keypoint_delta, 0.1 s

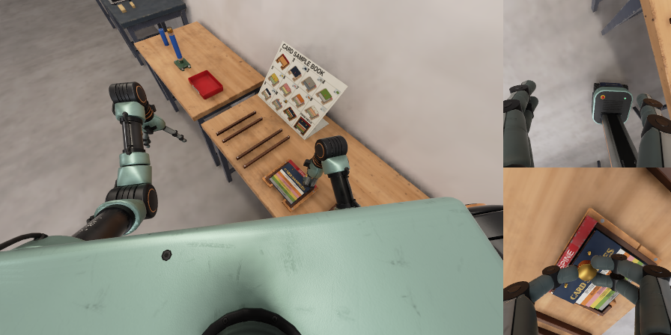R 241 668 278, 0 100 0, -28 0 -96, 13, tips 0 -18 129, 12 12 130, -12 12 130. L -364 588 410, 0 100 0, 99 0 12, 126, tips 0 75 145, 12 -74 147, -12 -74 147. Base. Camera 1609, 0 90 44, 100 0 0

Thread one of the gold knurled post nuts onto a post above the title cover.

R500509497496500488503500512t500503498i500496498m500496498 L500500500500500500500500500 B500500500
